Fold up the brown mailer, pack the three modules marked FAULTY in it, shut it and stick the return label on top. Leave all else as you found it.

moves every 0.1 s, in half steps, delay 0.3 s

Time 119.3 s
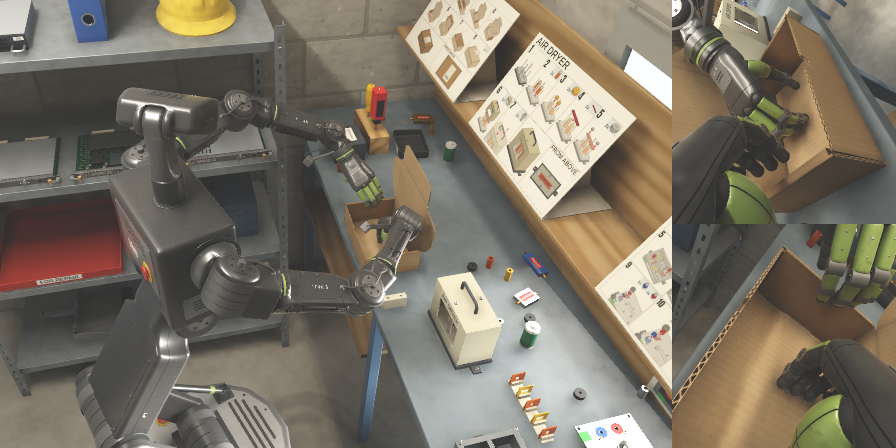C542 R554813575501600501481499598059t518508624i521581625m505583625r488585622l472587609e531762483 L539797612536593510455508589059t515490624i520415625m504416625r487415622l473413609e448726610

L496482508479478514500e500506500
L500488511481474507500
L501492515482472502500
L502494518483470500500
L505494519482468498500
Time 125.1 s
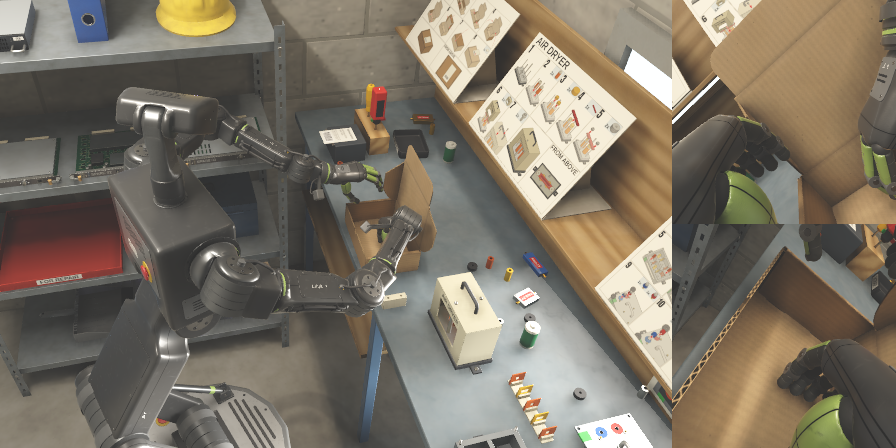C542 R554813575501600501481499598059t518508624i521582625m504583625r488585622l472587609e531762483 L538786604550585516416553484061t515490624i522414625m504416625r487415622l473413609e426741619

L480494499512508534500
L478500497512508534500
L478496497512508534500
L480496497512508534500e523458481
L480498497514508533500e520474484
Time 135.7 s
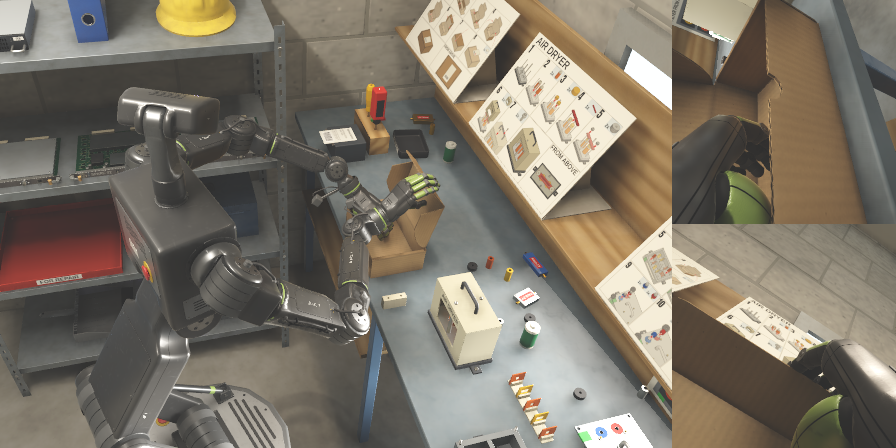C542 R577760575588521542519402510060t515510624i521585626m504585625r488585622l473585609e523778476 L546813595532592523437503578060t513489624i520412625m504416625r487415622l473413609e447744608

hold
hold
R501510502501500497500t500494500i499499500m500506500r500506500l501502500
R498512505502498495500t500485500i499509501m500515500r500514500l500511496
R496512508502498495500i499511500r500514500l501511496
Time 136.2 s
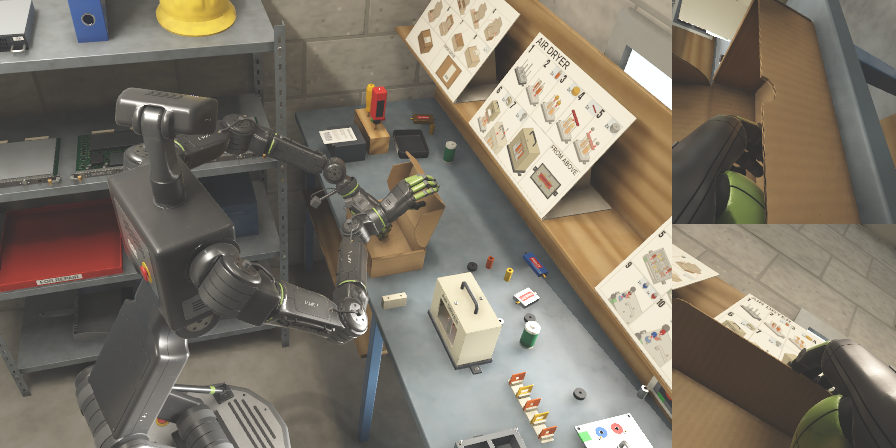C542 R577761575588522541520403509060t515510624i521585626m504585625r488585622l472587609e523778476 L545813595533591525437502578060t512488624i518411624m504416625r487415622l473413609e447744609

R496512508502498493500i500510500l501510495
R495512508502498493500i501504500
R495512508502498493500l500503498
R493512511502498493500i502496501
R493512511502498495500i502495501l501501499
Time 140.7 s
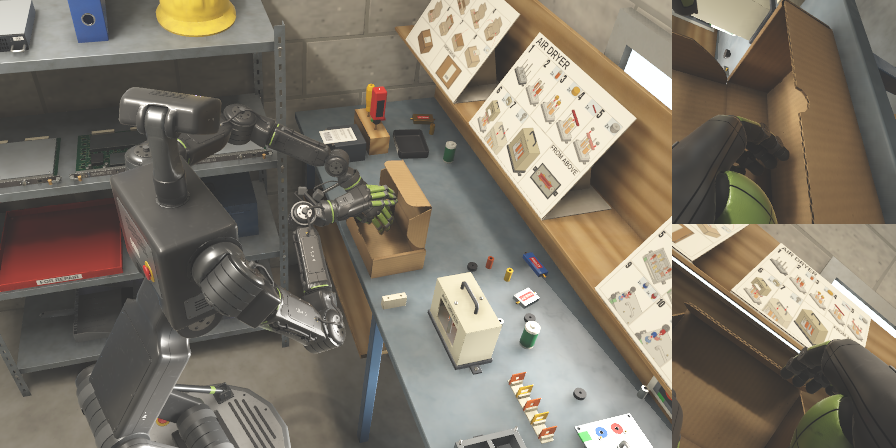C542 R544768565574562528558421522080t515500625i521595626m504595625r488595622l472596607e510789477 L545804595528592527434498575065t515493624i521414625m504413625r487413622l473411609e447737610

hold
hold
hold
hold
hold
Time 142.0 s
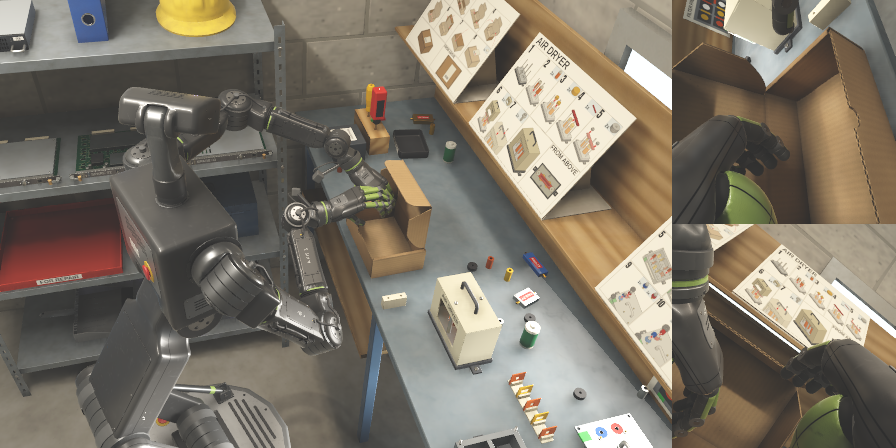C542 R541768564573562528558422522080t515499624i521595626m504595625r488595622l472596607e508790476 L545790595528592527433499575065t515493624i522413625m504413625r487413622l473411609e445727612

R531496404493478509500e544474374 L427508497487474488500
R535498409493480509500e535464373 L432506488488474490500
R536498417495480508500e527452373 L436496483488476490500e427530522
R534498418495480508500e521436365 L433488479488476490500e416558520
R534498411495480508500 L424486477486472490500e413558512
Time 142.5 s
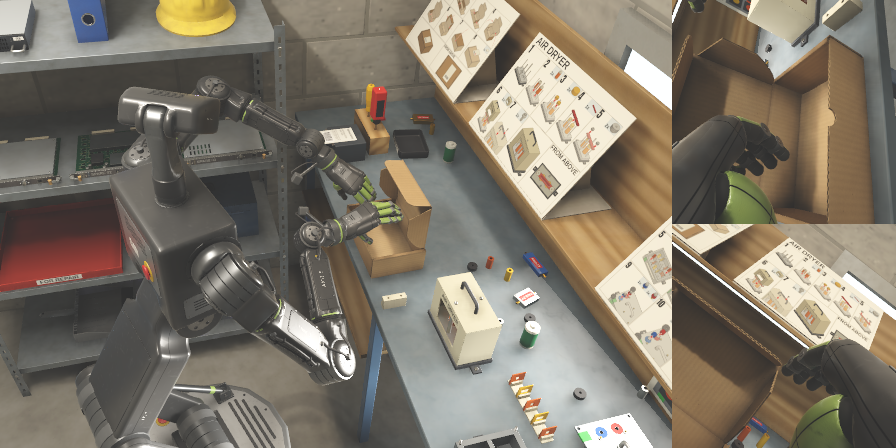C542 R546768548566567534559426533088t515495624i521599626m504598625r487599622l473597606e516788452 L531789597531592524423510563065t515493624i521413625m504413625r487413622l473411609e429721619

R534496407493478509500 L429490468485474488500
R534496405493478509500 L439498460484476485500
R533496407493480511500 L457500462484480486500
R532496412495482508500 L473496472487484488500
R530494419494482506500 L485496482493490492500
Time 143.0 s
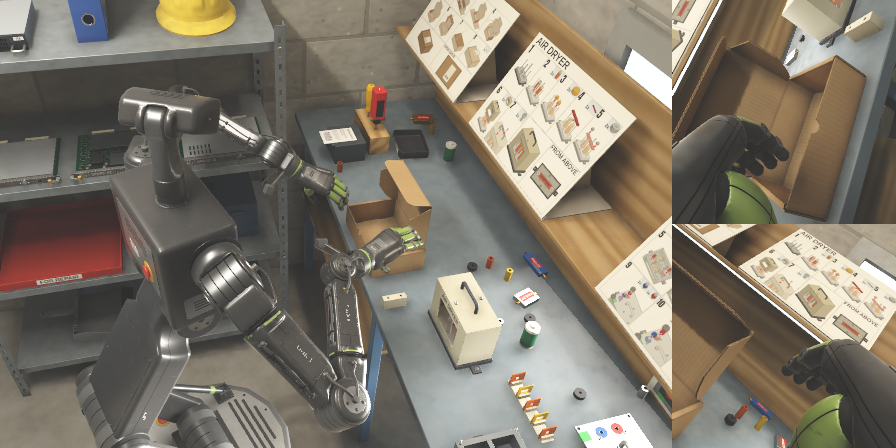C542 R555768524552574542556433549088t515495624i521599626m504599625r488599622l473597606e520768414 L512788592535591521412525540065t515493624i521413625m504413625r487413622l473411609e406733624

R526492425494480506500e471320468 L494498494497496497500
R522494432494482506500e465378481
R512498457496492506500 L498500501
R499500485
R497496497
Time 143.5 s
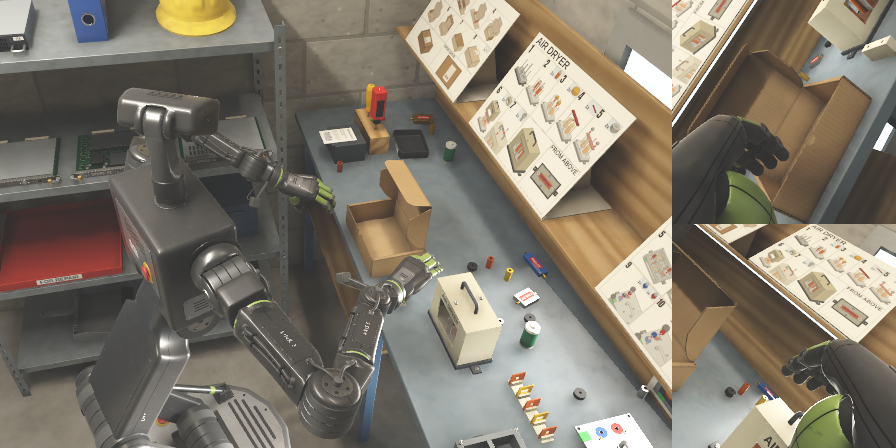C542 R564767499536581546549441564088t515495624i521599626m504599625r488599622l473597606e513722391 L504787584542589517410538523065t515493624i521413625m504413625r487413622l473411609e399741622

hold
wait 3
R496498501 L496498501
R497498503
hold
L498498501
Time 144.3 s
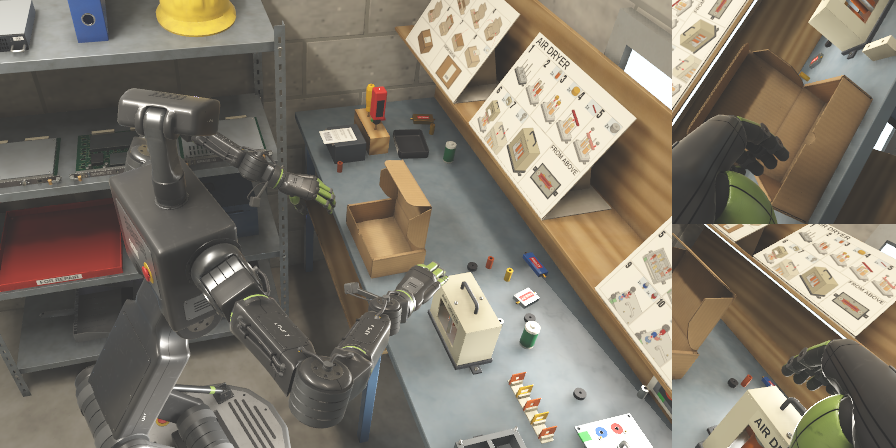C542 R566767493533583546548444567088t515495624i521599626m504599625r488599622l473597606e510715390 L504787584542589517410538523065t515493624i521413625m504413625r487413622l473411609e399742623

hold
hold
B504499506
B512496519
B522493535
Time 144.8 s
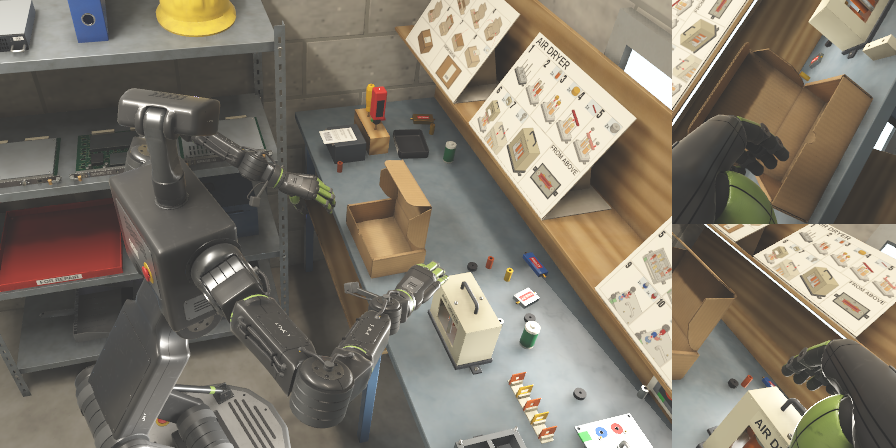C542 R566767494533583546548444567088t515495624i521599626m504599625r488599622l473597606e510716390 L504787584542589517410538523065t515493624i521413625m504413625r487413622l473411609e398742623

B532491549
B539490559
B543489565
B545489567
B542490563
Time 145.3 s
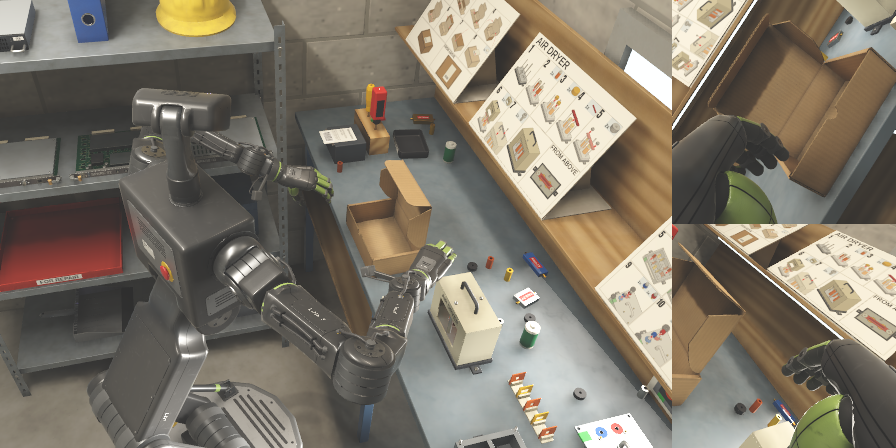C542 R573767510528582549541443571088t515495624i521599626m504599625r488599622l473597606e529716402 L502787594540589521409538515065t515493624i521413625m504413625r487413622l473411609e395742622

B536491555
B528493545
B519495530
B509498514
hold
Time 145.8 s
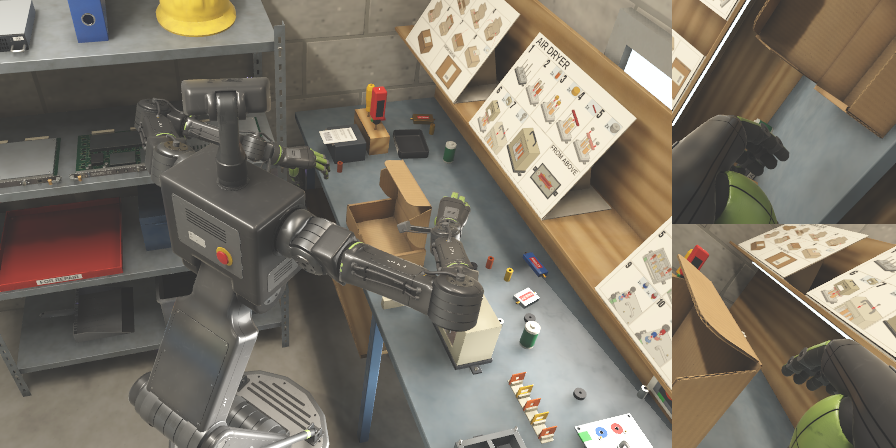C542 R589768559514583554522444580088t515495624i521599626m504599625r488599622l473597606e569715439 L498788622533589530408537491065t515493624i521413625m504413625r487413622l473411609e386741621

hold
hold
hold
hold
hold
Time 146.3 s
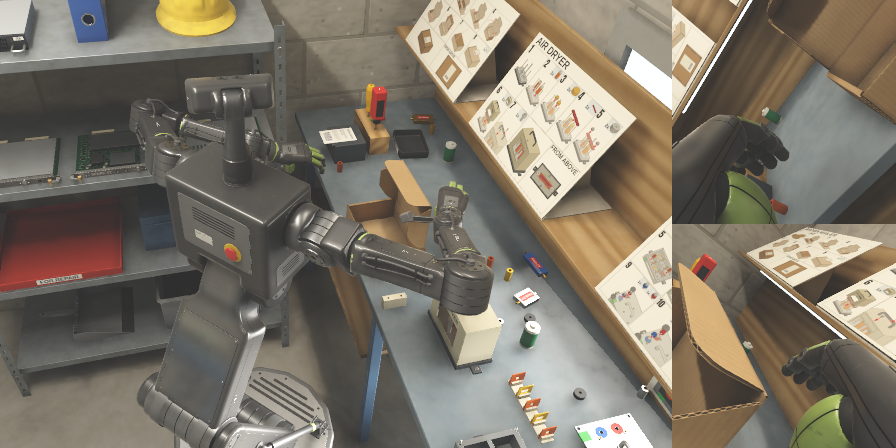C542 R588767565513582555519443580088t515495624i521599626m504599625r488599622l473597606e576715448 L495787625532589532408538487065t515493624i521413625m504413625r487413622l473411609e384742620

hold
hold
R524514485492510501500
R552532473482522504500
R563540469479526506500
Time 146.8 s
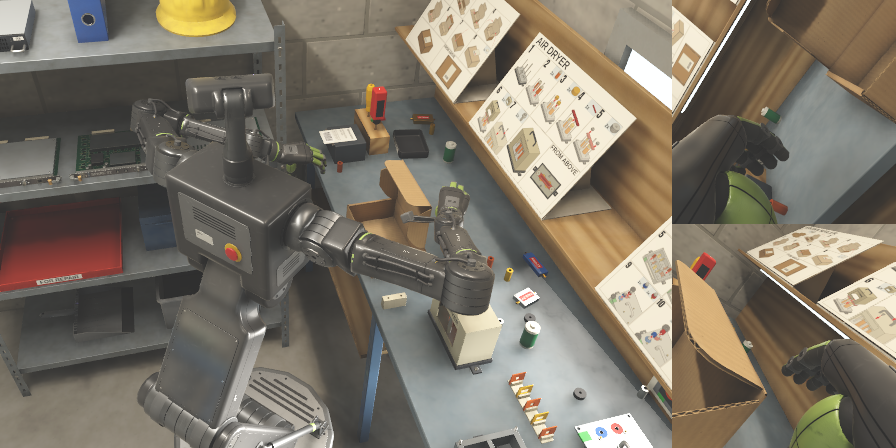C542 R589768566512583555519444580088t515495624i521599626m504599625r488599622l473597606e577716448 L496787625532589532408538487065t515493624i521413625m504413625r487413622l473411609e384742620

R561540469481526505500
R561538469481524505500
R561538469481524505500
R561538469480526503500
R561538469478526504500e513466553
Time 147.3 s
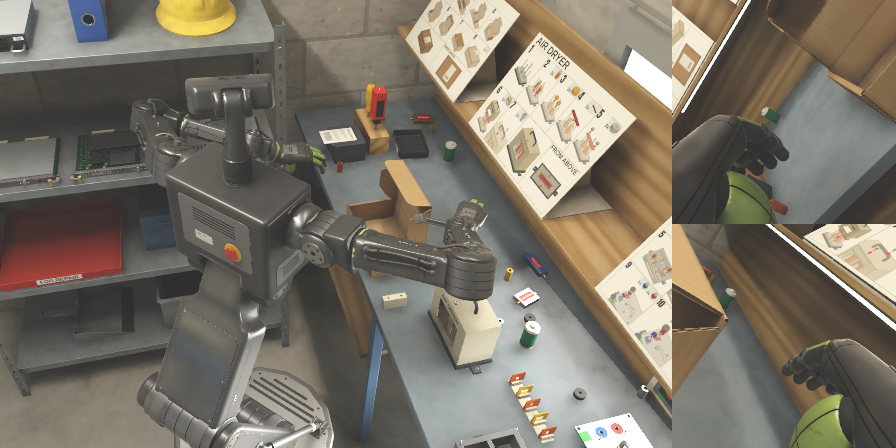C542 R604778558518591538538458583088t515495624i521599626m504599625r488599622l473597606e578710452 L496787625532589532408538487065t515493624i521413625m504413625r487413622l473411609e384742620

R561538469479526506500e513466559
R562538471481524505500e513476561
R564538471480524503500
R561538469480526503500
R561538469481526505500
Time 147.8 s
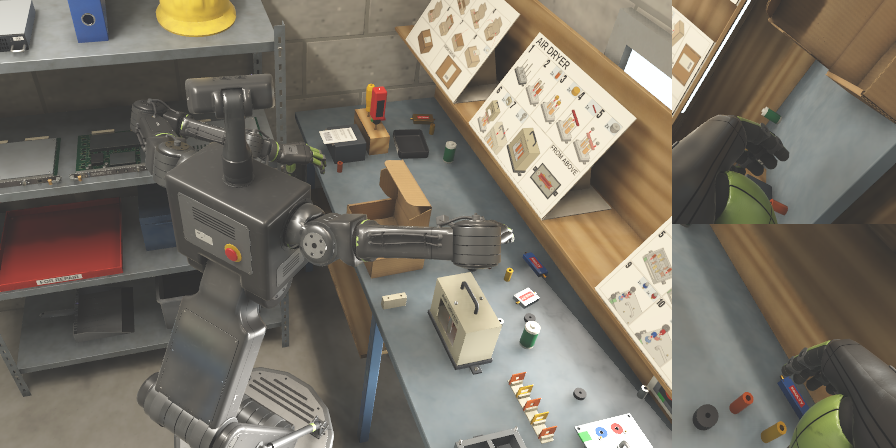C542 R621790549519597514559477577088t515495624i521599626m504599625r488599622l473597606e581702464 L496787625532589532408538487065t515493624i521413625m504413625r487413622l473411609e384742620

R561540469481526505500
R562538471480524503500
R558536473480522503500
R535520485488514502500
hold
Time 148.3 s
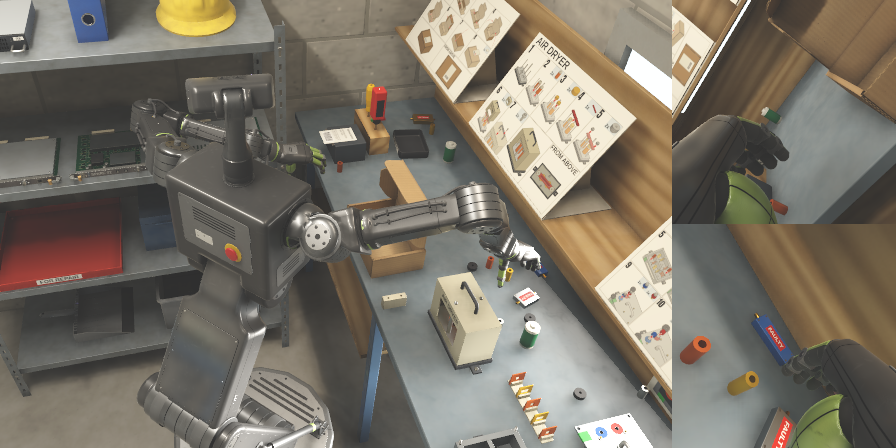C542 R639802540514599491577494563088t515495624i521599626m504599625r488599622l473597606e584698485 L496787625532589532408538487065t515493624i521413625m504413625r487413622l473411609e384742620

hold
hold
hold
hold
R502512493500502500500
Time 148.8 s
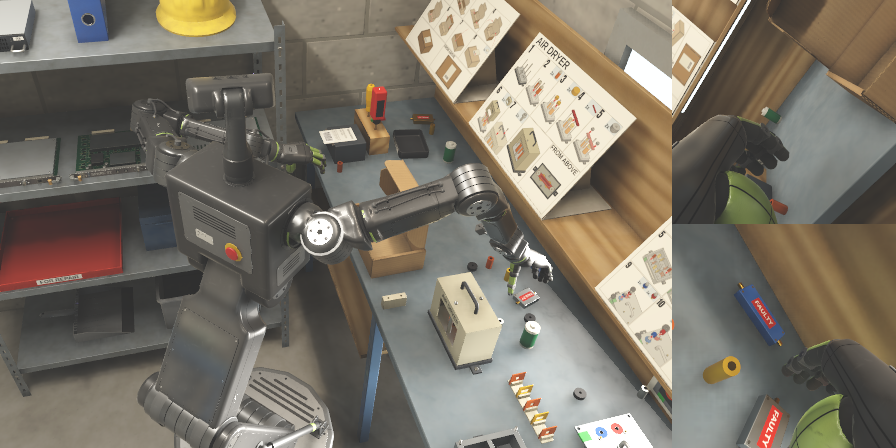C542 R646806537512598483582500557088t515495624i521599626m504599625r488599622l473597606e584699500 L496787625532589532408538487065t515493624i521413625m504413625r487413622l473411609e384742620

R502526487
R500532489500502500500e511530494
R499528496e509528501
R497516499e504516501
hold
